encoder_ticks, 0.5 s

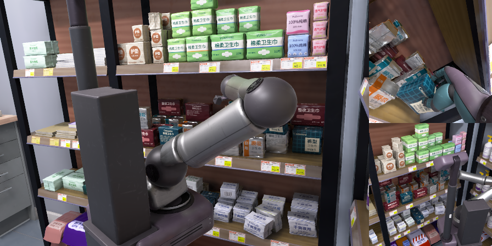R joints 80 57 114 125 -115 53 54, 535 -16 1080, 54 -23 -81, 83 30 47, 32, tips 16 21 125, 21 67 126, 4 67 125, -13 63 122, -28 63 109. Torso joints 607. Base. Camera -391 -607 1330, 64 73 -25, 74 -67 -7
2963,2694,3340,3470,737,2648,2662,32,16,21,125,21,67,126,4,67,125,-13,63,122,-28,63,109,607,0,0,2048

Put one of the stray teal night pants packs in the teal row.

2999,2813,3192,3377,719,2462,2468,16,15,26,124,21,66,125,4,67,125,-13,62,121,-28,64,109,606,0,0,2048
